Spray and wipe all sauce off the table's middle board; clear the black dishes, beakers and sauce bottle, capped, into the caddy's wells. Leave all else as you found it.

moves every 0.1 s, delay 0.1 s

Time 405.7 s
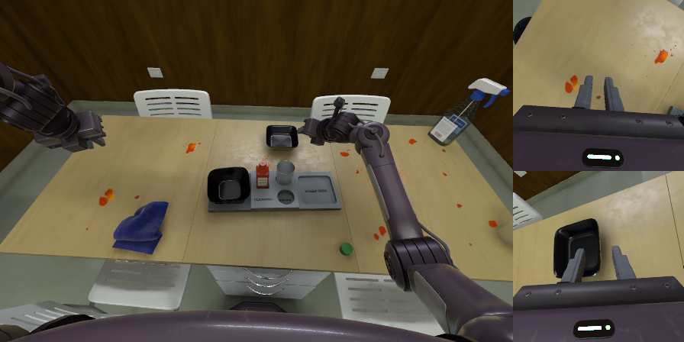C553 R546633394475569568593537497040e578608273 L395601348481587546593501537017e372549254

L501499500
hold
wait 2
R502499499 L502498499
hold
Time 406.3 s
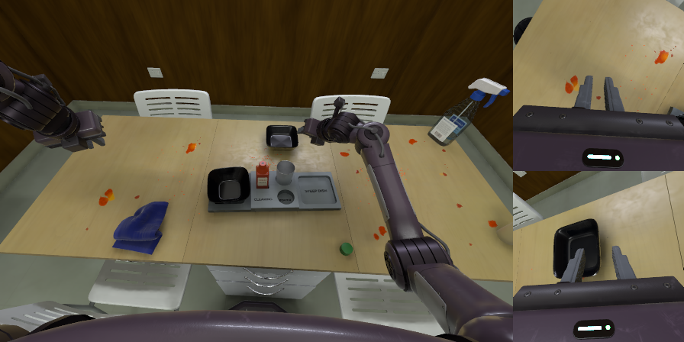C553 R546633394475569568593537497040e578608273 L395601349480586546593501538017e372549254

hold
hold
R498507506500501501500
R495516514500502501500
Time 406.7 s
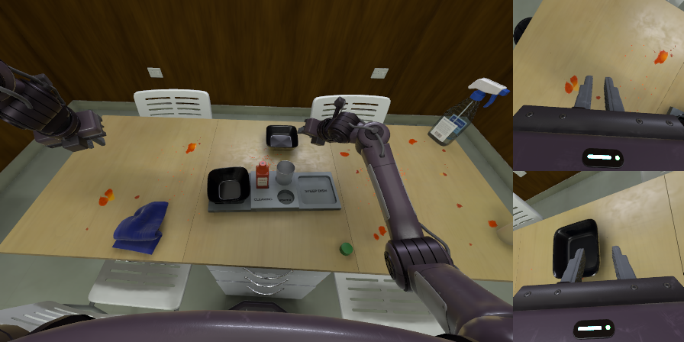C553 R546633394475569568593537497040e578608273 L395601349480586546593501538017e372549254

R492522519
R492522521501500500480
R493520519
R495515514 L501499498
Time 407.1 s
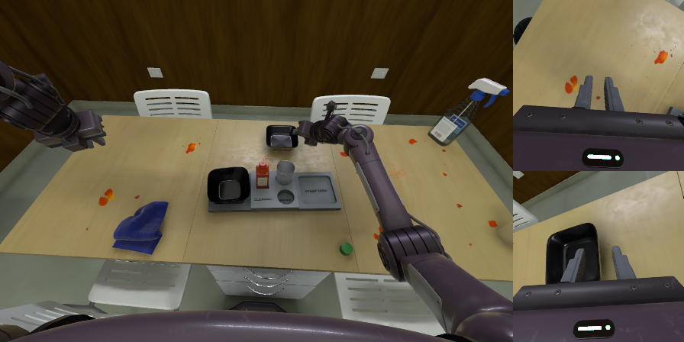C553 R543642402475569568592538496040e575605278 L395601349480586546593501538017e372549254

R497507507
R500501501
hold
R501499499500500500480
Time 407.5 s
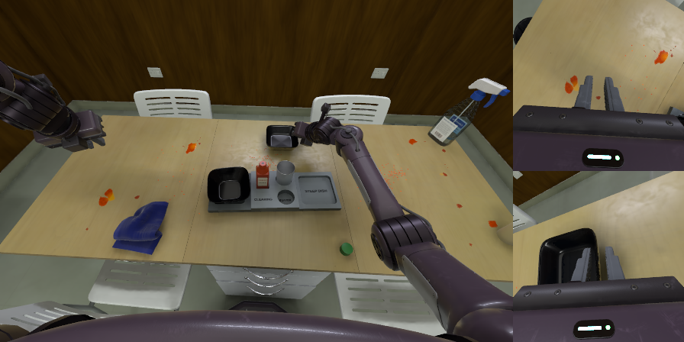C553 R541646407475569568593538496020e572603282 L395601349480586546593501538017e372549254

hold
hold
hold
hold
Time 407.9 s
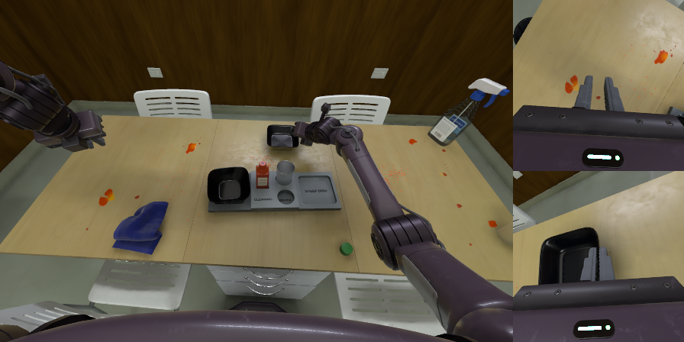C553 R541646407475569568593538496003e572603282 L395601349480586546593501538017e372549254

hold
hold
R500489498
R501476498
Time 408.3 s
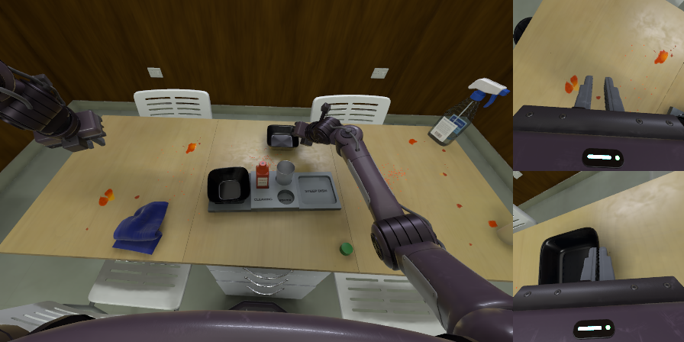C553 R541646407475569568593538496003e572603282 L395601349480586546593501538017e372549254

R502462497
R503454494
R505451489
R508452483500499501500
